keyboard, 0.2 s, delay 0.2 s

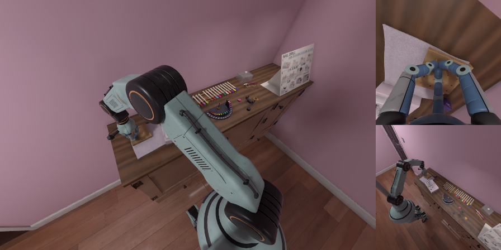R -312 608 393, 0 100 0, -47 0 88, 3, tips 0 -9 147, 8 5 147, -9 5 147. Base. Head -31 52. Camera 645, 0 78 62, 100 0 0

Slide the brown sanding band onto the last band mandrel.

> r17 x3
